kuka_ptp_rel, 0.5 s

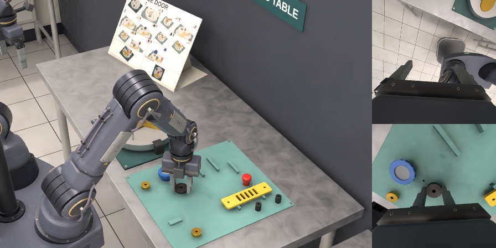R joints 4 27 -3 114 -29 41 -19, 408 -258 16, 0 0 -100, 57 -82 0, 38. L joints -30 -28 -13 107 -26 105 13, 218 312 309, 0 0 -100, 0 -100 0, 110. Torso joints 510. Base. Camera -436 -1137 1172, 56 57 -60, 72 -70 1

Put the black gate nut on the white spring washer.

R: PTP_REL {A1 -0.09, A2 -5.14, A3 8.76, A4 -3.34, A5 0.18, A6 11.11, A7 -24.38}
R: GRIP(31.8)
